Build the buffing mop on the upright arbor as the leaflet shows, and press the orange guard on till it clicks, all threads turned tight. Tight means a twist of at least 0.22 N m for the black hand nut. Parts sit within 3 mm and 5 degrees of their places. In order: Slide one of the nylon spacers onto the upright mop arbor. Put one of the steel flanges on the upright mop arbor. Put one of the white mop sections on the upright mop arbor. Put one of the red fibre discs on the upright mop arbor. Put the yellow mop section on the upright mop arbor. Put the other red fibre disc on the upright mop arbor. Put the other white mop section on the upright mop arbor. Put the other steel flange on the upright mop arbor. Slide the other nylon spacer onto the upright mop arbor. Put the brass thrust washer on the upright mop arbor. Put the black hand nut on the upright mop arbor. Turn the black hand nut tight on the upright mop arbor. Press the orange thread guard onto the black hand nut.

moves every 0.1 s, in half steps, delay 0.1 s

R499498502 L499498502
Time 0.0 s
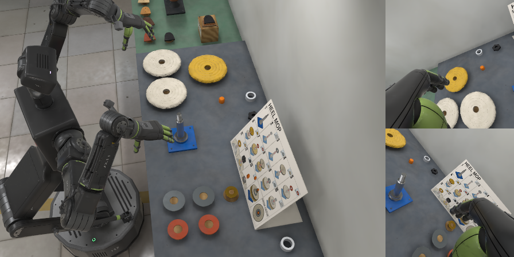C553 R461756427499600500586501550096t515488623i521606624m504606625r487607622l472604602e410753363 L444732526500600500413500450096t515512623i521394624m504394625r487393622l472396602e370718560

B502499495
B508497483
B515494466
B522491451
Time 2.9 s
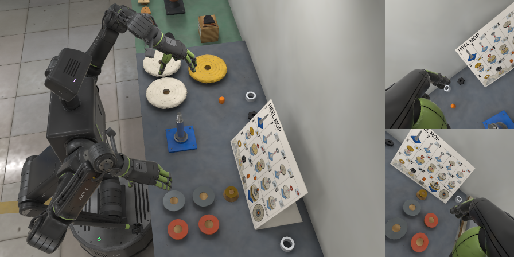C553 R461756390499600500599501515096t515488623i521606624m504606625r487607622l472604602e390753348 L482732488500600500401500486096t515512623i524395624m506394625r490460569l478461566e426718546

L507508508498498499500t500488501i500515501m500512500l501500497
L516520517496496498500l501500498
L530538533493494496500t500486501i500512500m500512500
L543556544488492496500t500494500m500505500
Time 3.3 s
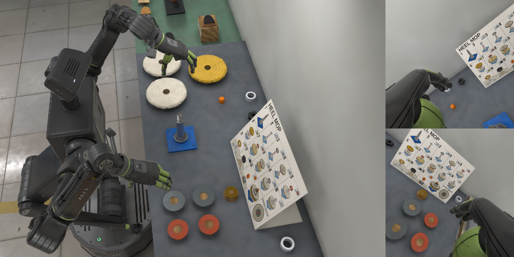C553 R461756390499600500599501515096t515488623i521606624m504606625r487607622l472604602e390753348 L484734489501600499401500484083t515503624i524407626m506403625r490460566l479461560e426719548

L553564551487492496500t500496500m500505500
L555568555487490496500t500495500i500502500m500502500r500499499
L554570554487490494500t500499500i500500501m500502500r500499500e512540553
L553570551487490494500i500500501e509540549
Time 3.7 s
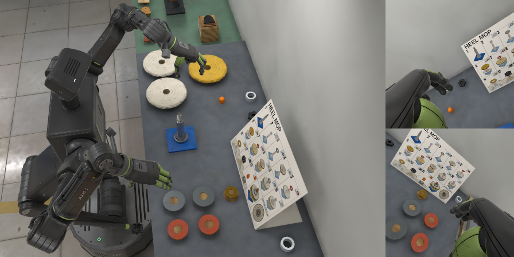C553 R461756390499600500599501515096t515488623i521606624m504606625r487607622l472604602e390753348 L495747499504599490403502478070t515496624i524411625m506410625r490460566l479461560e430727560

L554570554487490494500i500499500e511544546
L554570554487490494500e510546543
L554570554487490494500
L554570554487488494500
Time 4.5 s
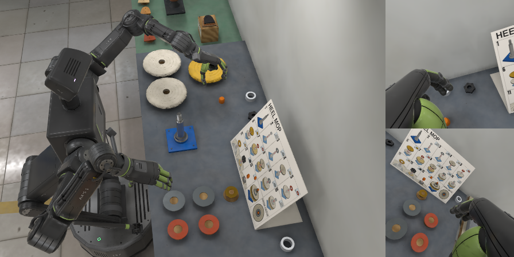C553 R461757390499600500599501515096t515488623i521606624m504606625r487607622l472604602e391753348 L519778521515595473407504462070t515496624i524411625m506410625r490460566l479461560e434748578

L552570553487490494500e504544518
L552568553487488494500e506546514
L554570554487488494500e509546509
L554572554487490494500e511548505
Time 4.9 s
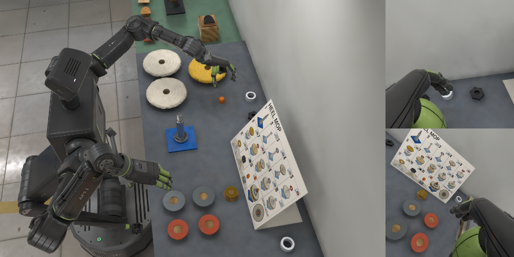C553 R461756390499600500599501515096t515488623i521606624m504606625r487607622l472604602e391753348 L532794532521591465411503455070t515496624i524411625m506410625r490460566l479461560e436758582

L552570553488490492500e513548502
L552568553488488492500e513548497
L552568553487488494500e519552489
L554570552486490493500e520550483
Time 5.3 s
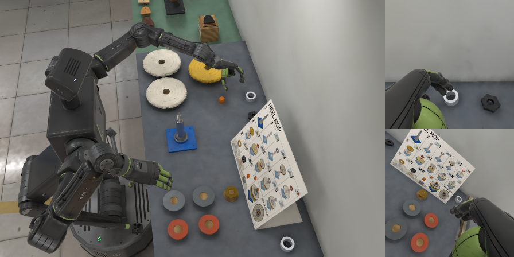C553 R461756390499600500599501515096t515488623i521606624m504606625r487607622l472604602e391754348 L544809543528587459415503447070t515496624i524411625m506410625r490460566l479461560e439769582

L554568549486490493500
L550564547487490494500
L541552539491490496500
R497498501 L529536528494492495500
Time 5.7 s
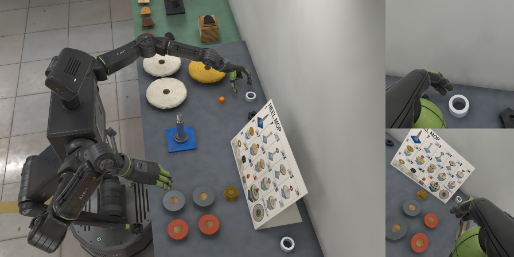C553 R461756390499600500599501515096t515488623i521606624m504606625r487607622l472604602e391753348 L556825554535581453419500441070t515496624i524411625m506410625r490460566l479461560e444780577

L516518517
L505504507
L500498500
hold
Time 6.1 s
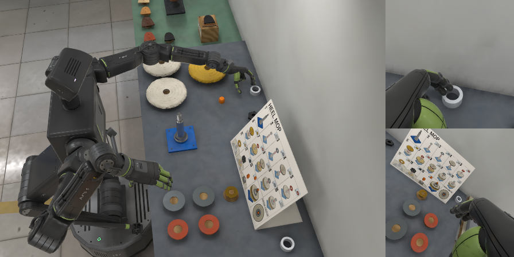C553 R461757390499600500599501515096t515488623i521606624m504606625r487607622l472604602e391754348 L560830558538579452421500439070t515496624i524411625m506410625r490460566l479461560e446785573

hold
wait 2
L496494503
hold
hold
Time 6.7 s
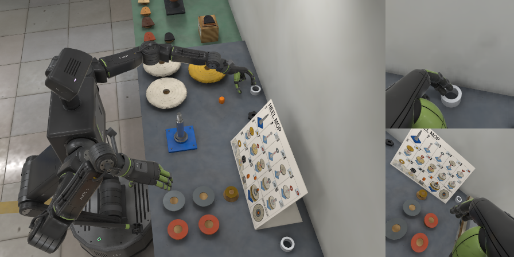C553 R461757390499600500599501515096t515488623i521606624m504606625r487607622l472604602e391754348 L560830558538579452421500438070t515496624i524411625m506410625r490460566l479461560e446785573

hold
L483492498
L464486495
L442480495
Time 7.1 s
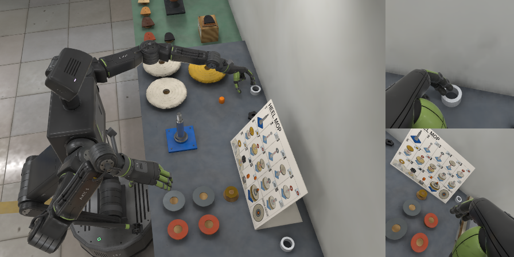C553 R461757390499600500599501515096t515488623i521606624m504606625r487607622l472604602e391754348 L559829557538579452421500438070t515496624i524411625m506410625r490460566l479461560e445784575

L426476492
L420476491e444474562
L425476489e448474550
L439482492
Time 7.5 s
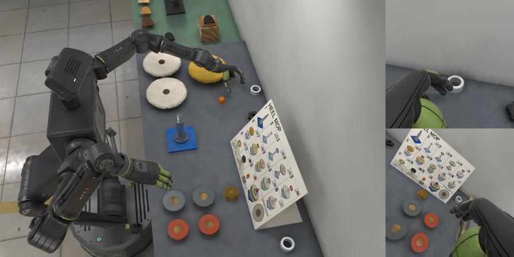C553 R461756390499600500599501515096t515488623i521606624m504606625r487607622l472604602e391754348 L545825556539579452422501438070t515496624i524411625m506410625r490460566l479461560e434779588

L458488495
L479492496
hold
hold
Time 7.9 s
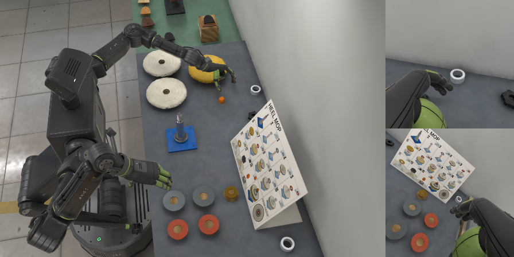C553 R461756390499600500599501515096t515488623i521606624m504606625r487607622l472604602e390754348 L535822555539579452421501438070t515496624i524411625m506410625r490460566l479461560e427777594

hold
hold
hold
B503503500
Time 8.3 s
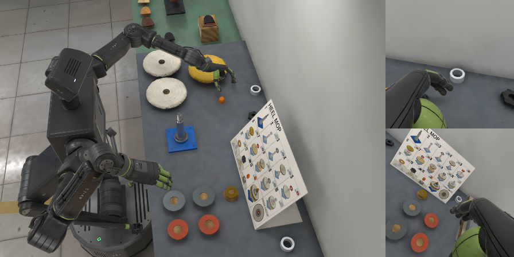C553 R461756390499600500599501515096t515488623i521606624m504606625r487607622l472604602e390754348 L536822554538579452421501438070t515496624i524411625m506410625r490460566l479461560e428777594

B513511500
B525521501
L506506510497500501500 B532527501
B531527501
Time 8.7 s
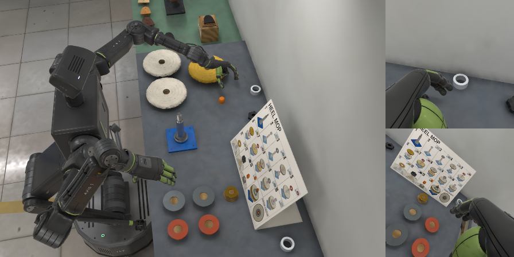C553 R466756396500600501599500515096t515488623i521606624m504606625r487607622l472604602e395753354 L541821561539579452421501438070t515496624i524411625m506410625r490460566l479461560e432777599

B523520500
hold
hold
hold
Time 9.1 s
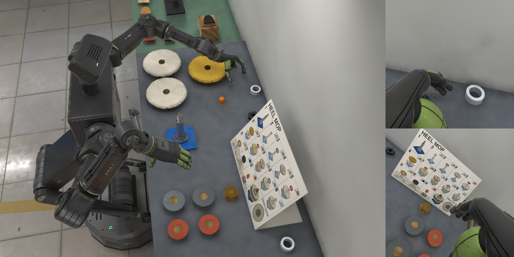C553 R476756407499600499599501515096t515488623i521606624m504606625r487607622l472604602e404754363 L549823571538579451421499438070t515496624i524411625m506410625r490460566l479461560e440777609

hold
hold
hold
hold
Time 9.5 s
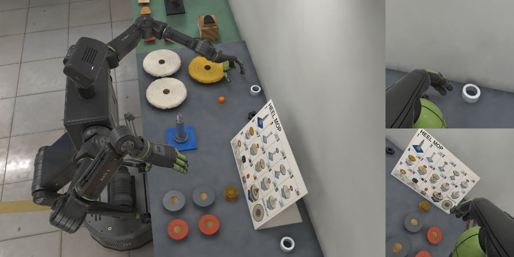C553 R474757405499600500599501515096t515488623i521606624m504606625r487607622l472604602e403754363 L548822569538579452421500438070t515496624i524411625m506410625r490460566l479461560e440777609

hold
hold
hold
L506502496500490500500
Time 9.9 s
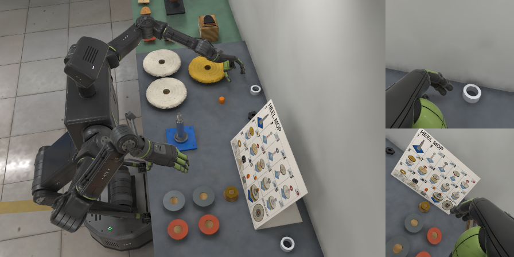C553 R474756405499600500599501515096t515488623i521606624m504606625r487607622l472604602e404753363 L548822569538579452421500438070t515496624i524411625m506410625r490460566l479461560e440777609

L514508494500478500500
L522514487500464500500
L531516482500452500500
L538516479501446498500e561510437
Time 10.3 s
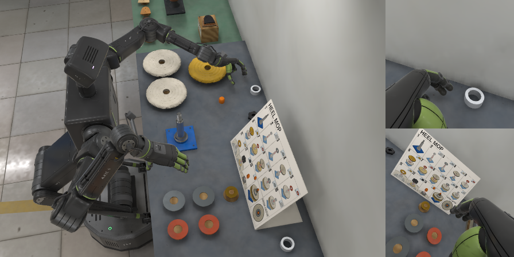C553 R474756405499600500599501515096t515488623i521606624m504606625r487607622l472604602e403754363 L552825568547579460435500424070t515496624i524410625m506410625r490460566l479461560e444778605

L538518479501444498500e569508420
L538516479500444500500e566510408
L534514481500448500500
L525512486500460500500
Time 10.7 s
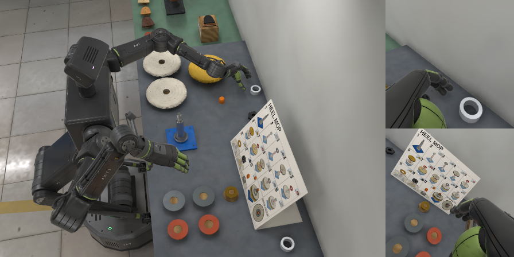C553 R474757405499600500599501515096t515488623i521606624m504606625r487607622l472604602e403754363 L561829564559579482471500404070t515496624i524410625m506410625r490460566l479461560e458781589

L516508490500474500500
L506502496500488500500
hold
hold
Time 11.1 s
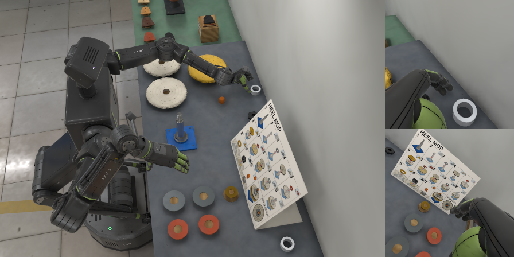C553 R474757405499600500599501515096t515488623i521606624m504606625r487607622l472604602e403753363 L565830562561579492488500401070t515496624i524410625m506410625r490460566l479461560e465783576

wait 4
L499498502
hold
hold
hold
L507510504501498498500
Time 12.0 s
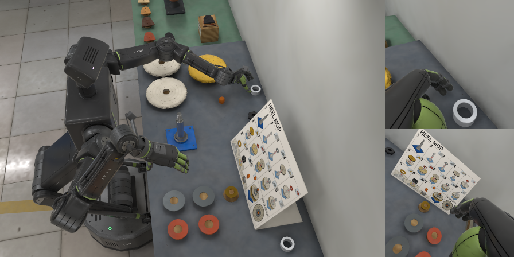C553 R474757405499600500599501515096t515488623i521606624m504606625r487607622l472604602e403753363 L565830562561579492487500401070t515496624i524410625m506410625r490460566l479461560e465783576

L516522504t500495500i500505500m500505500
L522530500
L525532499500500500500t500499500i500501500m500501500
L522530500t500490500i500504500m500504499r500500499l500500499
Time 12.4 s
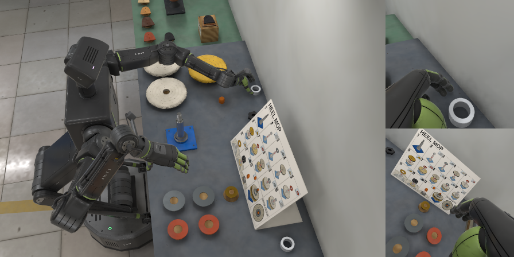C553 R474757405499600500599501515096t515488623i521606624m504606625r487607622l472604602e403753363 L568835562561579493488500401063t515492624i524414625m506414625r490460566l479461560e466786571

L516520499t500498500i500501500m501501500r500501500l500499500
L507510499t500490500i500506500m500506500r500500498l500500499
Lt500503500i500499500m500500501r500500501l500500501
L499502502i500499500
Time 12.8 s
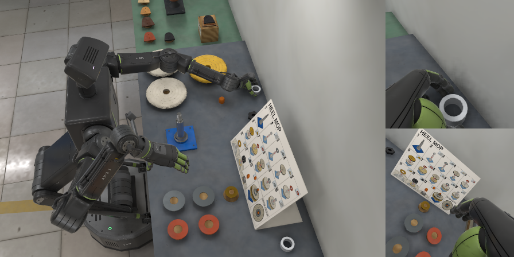C553 R474757405499600500599501515096t515488623i521606624m504606625r487607622l472604602e403753363 L572840562561579493488500401056t515487624i524417625m507416625r490460566l479461559e468790565

Lt500497500i500505500m500505500r500500501
Lt500496500i500505500
Li500505500
Lt500496500i500505500m499505500
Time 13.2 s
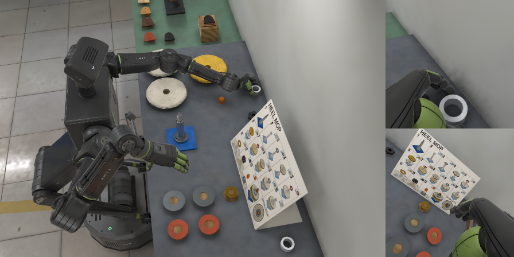C553 R474757405499600500599501515096t515488623i521606624m504606625r487607622l472604602e403753363 L572840562561579493488501401050t515485625i524421625m507419625r490460566l478461560e468790564

Lt500496500i500505500m499505500
Li500505500
Lt500501500i500499500m500505500
Li500499500m500505500
hold
Lt501483497i499509498m499506498r500500499l501500499
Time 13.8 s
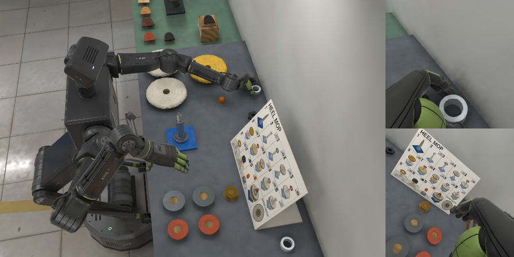C553 R474757405499600500599501515096t515488623i521606624m504606625r487607622l472604602e403753363 L572840562561579493488501401047t515485625i524423626m507423625r490460566l478461560e468790564

Lt502467491i498517496m499513496r500500497l501500497
Lt504456484i498522494m498519493
Lt504458485m499520494r500500497l501500497
Li498523494m499521493r500500497l501500497
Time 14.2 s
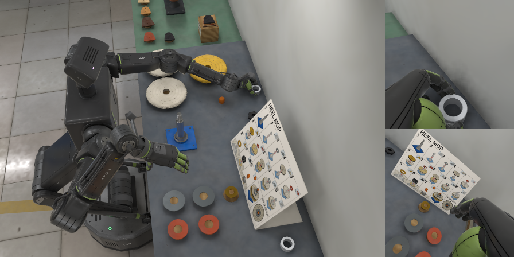C553 R474757405499600500599501515096t515488623i521606624m504606625r487607622l472604602e403753363 L572840562561579493488501401042t515481624i524425625m506424625r490460564l479461557e468790564

hold
Lr500500497l500500498
Lr500500497l500500498
L497498501
L496480500r500499497l500499498
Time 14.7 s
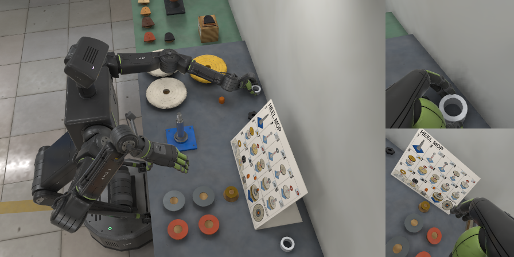C553 R474757405499600500599501515096t515488623i521606624m504606625r487607622l472604602e403753363 L572840562561579493488500401041t515481624i525425625m507424625r490460560l479461554e468790564

L492460498500502500500t505462487i497521495m499519494l500499498
L473444487500512500500t504469491i498517497m499515496e489456553
L451440473500522500500t504470492m499514496r500499499l500499499
L431446463500530500500t504468490i498518496m499515495
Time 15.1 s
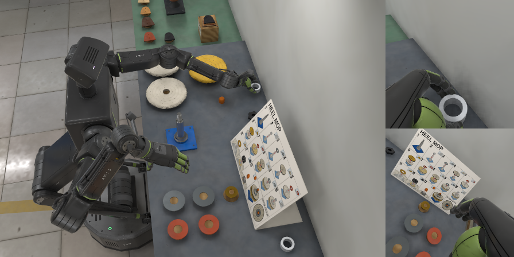C553 R474757405499600500599501515096t515488623i521606624m504606625r487607622l472604602e403753363 L570833560561579491484501401042t515481624i524425625m507424625r490459557l479460552e467785570

L420454453500536500500t504464488i497520495m499517495r499499499l500499499
L416458449497538501500t505460486i497522494m499519494r499499499
L414458448497538501500t505459485i497523494m500520494r499498499e460470563
L416458449499538502500e459468555
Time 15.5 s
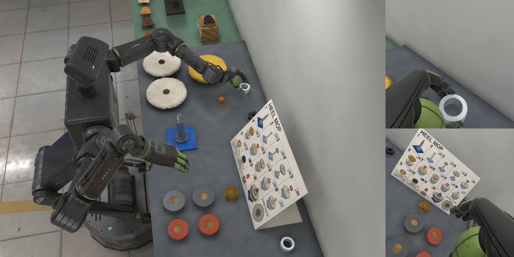C553 R474756405499600500599501515096t515488623i521606624m504606625r487607622l472604602e404754363 L554823550557579476461501408042t515481624i523424625m506424625r490458556l478459551e459778588

L415458446499538502500e461472547
L417458447500538500500
L416458449500540500500
L416458449499540502500
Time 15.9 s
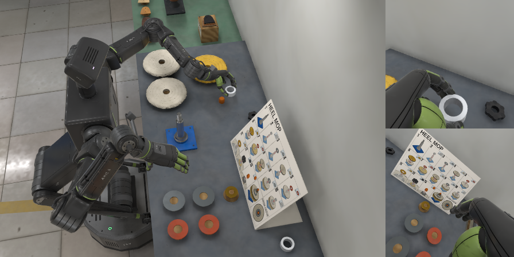C553 R474757405499600500599501515096t515488623i521606624m504606625r487607622l472604602e403754363 L535814538548579462437501422041t515481624i523425625m506424625r490457556l478459551e450772598

L417458447499538502500e468474529
L417458447499538502500
L417458447499540502500
L418458445500540500500
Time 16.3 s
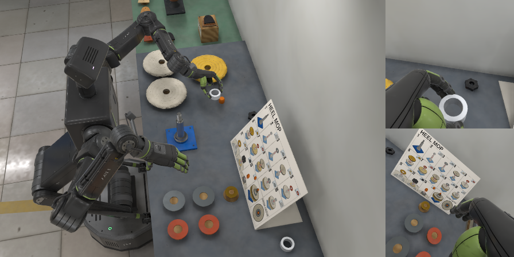C553 R474756405499600500599501515096t515488623i521606624m504606625r487607622l472604602e403754363 L517805526535579450418501443041t515481624i523425625m506424625r490457556l478459551e444767604

L420458446500538500500e482474509
L419458448499538502500
L419458448497540501500
L420460449499538502500t503459485i498523494m499520493
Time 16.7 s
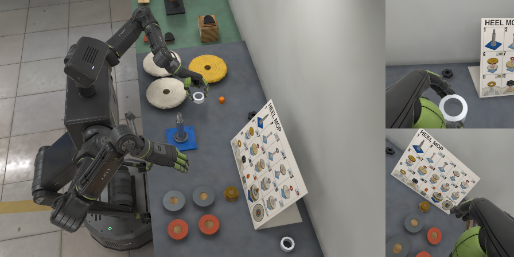C553 R474756405499600500599501515096t515488623i521606624m504606625r487607622l472604602e403753363 L498796514519579442405501469041t515481624i523425625m506424625r490457556l478459551e440763607

L426460452500536500500
L440468459500530500500
L460478473499520502500e498482495
L479488487t504461486i498522494m500519494
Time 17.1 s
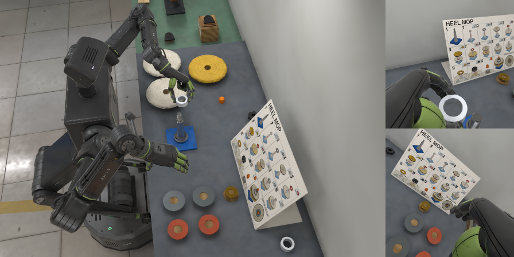C553 R474756405499600500599501515096t515488623i521606624m504606625r487607622l472604602e404754363 L482788503504579439400501494041t514481624i523425625m506424625r490457556l478459551e439759606

L494496499498504499500t503469491i499518496m500515496l500499500
L499500502t503470492i499517497m500514496
hold
Li498517496
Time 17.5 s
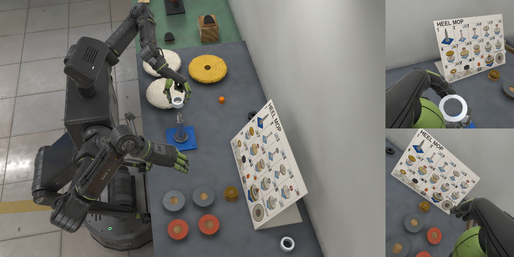C553 R474756405499600500599501515096t515488623i521606624m504606625r487607622l472604602e403754363 L479787501501579438400501499042t514481624i524425626m506424625r489457556l478458551e438758606

hold
L500500496
L502504483502500501500
L502510470504500502500
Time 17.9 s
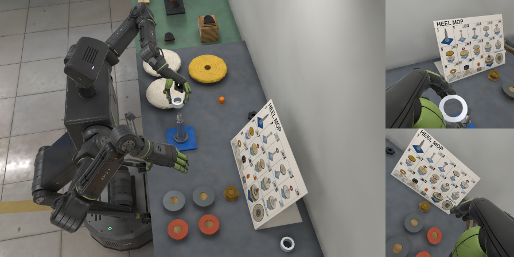C553 R474756405499600500599501515096t515488623i521606624m504606625r487607622l472604602e403754363 L479787500501579438400501499042t514482624i524426626m506425625r489457556l478458551e439758606

L503516459
L503528463502500501500t505469491i498516496
L503542481
L499546497
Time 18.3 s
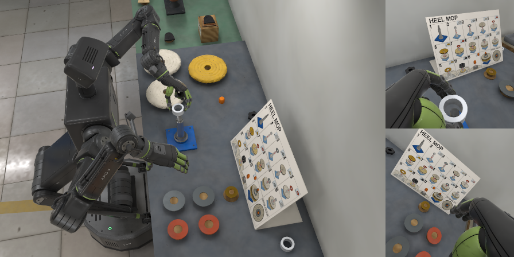C553 R474757404499600500599501515096t515488623i521606624m504606625r487607622l472604602e403754363 L480791492500580440400500500042t514482624i524425625m506425625r489457556l478458551e446757598

L498540504e507518499
L498526504
L499510502
hold
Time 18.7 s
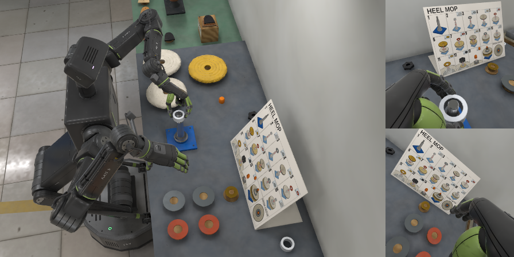C553 R474756405499600500599501515096t515488623i521606624m504606625r487607622l472604602e403753363 L480800492500580440400500499042t515482624i524425625m506425625r489457556l478458551e448761598

hold
hold
L501508503501500498500
L504516502502500496500
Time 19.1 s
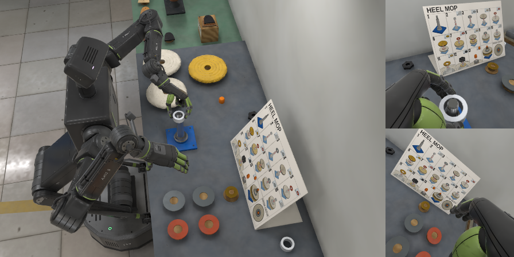C553 R474757405499600500599501515096t515488623i521606624m504606625r487607622l472604602e403753363 L480800492500580440400500499042t515482624i524425625m506425625r489457556l478458551e448761598

L502522501
L499524502
L499534502
L499544502
